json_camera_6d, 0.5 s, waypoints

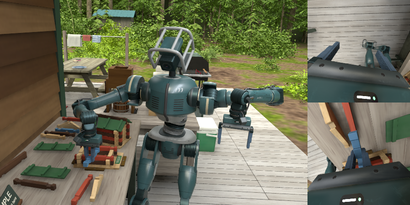R -302 265 1248, -3 95 30, -99 -8 15, 18. L 347 176 1146, -4 96 29, -96 -12 26, 110. Base. Camera 722, 4 -96 -29
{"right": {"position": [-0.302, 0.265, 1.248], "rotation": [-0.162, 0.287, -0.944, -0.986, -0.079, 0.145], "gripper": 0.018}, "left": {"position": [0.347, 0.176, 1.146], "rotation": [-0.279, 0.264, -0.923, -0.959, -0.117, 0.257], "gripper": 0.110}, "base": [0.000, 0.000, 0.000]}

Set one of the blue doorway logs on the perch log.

{"right": {"position": [-0.244, 0.235, 1.352], "rotation": [-0.046, 0.304, -0.952, -0.998, -0.047, 0.034], "gripper": 0.000}, "left": {"position": [0.347, 0.175, 1.147], "rotation": [-0.279, 0.267, -0.923, -0.960, -0.114, 0.257], "gripper": 0.110}, "base": [0.000, 0.000, 0.000]}
